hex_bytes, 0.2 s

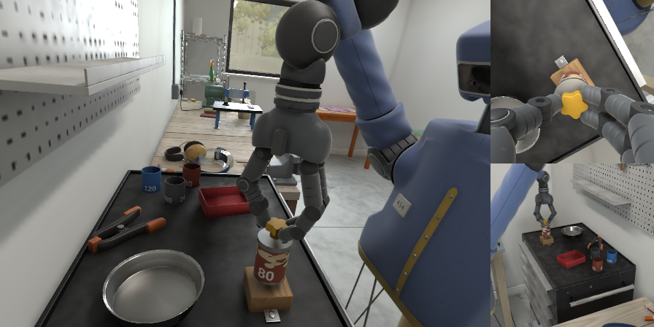R 75 235 377, 1 100 0, 88 0 -48, 20, tips 0 -23 176, 15 19 177, -15 21 177. Camera 385, 4 36 93, 99 -10 0

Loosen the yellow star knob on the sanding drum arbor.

8017FD80280B7FC30FF75800800800800800800800800800
